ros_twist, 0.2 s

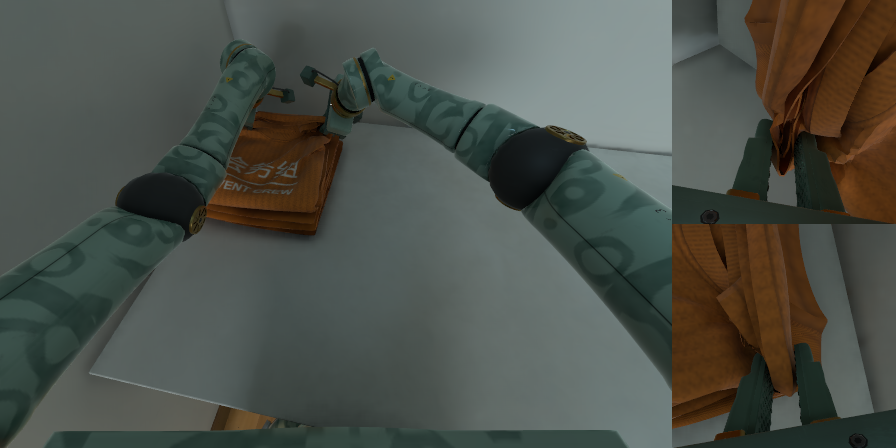R 748 24 105, 55 36 -76, 83 -15 53, 18. L 782 228 104, 54 36 -76, -84 16 -52, 17. Base. Head 0 54. Camera 184 0 479, 58 0 -81, 0 -100 0

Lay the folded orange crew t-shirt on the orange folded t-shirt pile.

right_twist: {linear: {x: 0.011, y: 0.000, z: -0.003}, angular: {x: 0.00, y: -0.03, z: 0.00}}
right_gripper: {position: 0.026}
left_twist: {linear: {x: 0.007, y: -0.003, z: -0.001}, angular: {x: 0.00, y: -0.04, z: 0.01}}
left_gripper: {position: 0.026}
cmd_vel: {linear: {x: 0.000, y: 0.000}, angular: {z: 0.00}}
head: {pan: 0.00, tilt: 0.00}
